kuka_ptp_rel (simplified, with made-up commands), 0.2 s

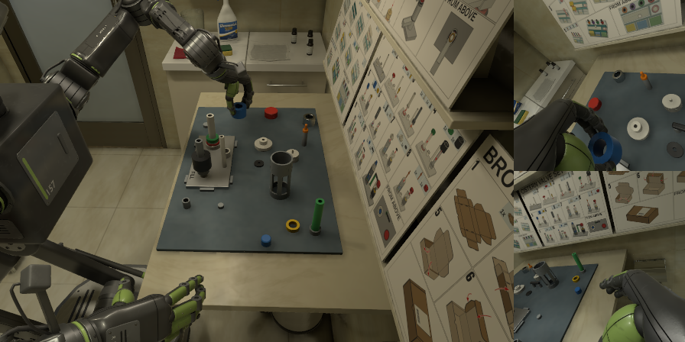R joints 74 97 -68 118 -48 41 -155, 402 -280 180, -1 82 -57, 100 1 -1, 96, tips 15 -12 123, 21 106 124, 4 106 125, -13 107 122, -28 104 102. L joints 135 42 -125 107 84 -91 108, 493 274 173, 1 0 -100, -60 -80 -1, 35, tips 15 -20 124, 24 -69 126, 6 -70 125, -11 -43 56, -22 -42 51. Torso joints 343. Base. Camera 563 -555 674, -2 74 -67, 100 2 0

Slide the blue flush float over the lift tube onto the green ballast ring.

L: PTP_REL {A1 4.52, A2 4.52, A3 -0.11, A4 8.50, A5 1.92, A6 -4.16, A7 4.67}
L: GRIP(20.0)
